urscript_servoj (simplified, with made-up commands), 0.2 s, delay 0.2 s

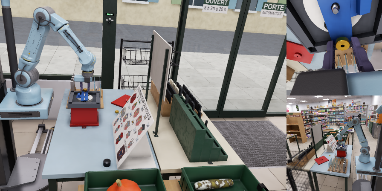R joints 19 16 0 122 -13 49 62, 432 -130 986, 0 0 -100, -100 6 0, 31. Torso joints 502. Base. Camera 433 -1578 1625, 22 88 -42, 98 -20 9
servoj([0.3318, 0.2769, -0.0035, 2.1323, -0.2242, 0.8466, 1.0761])
rq_move(147)
set_torso([0.502])
set_base([0.000, 0.000, 0.0000])

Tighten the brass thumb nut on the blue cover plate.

servoj([0.4738, 0.2644, 0.1884, 2.1587, -0.2885, 0.8358, 0.2907])
set_base([0.000, 0.000, -0.0001])
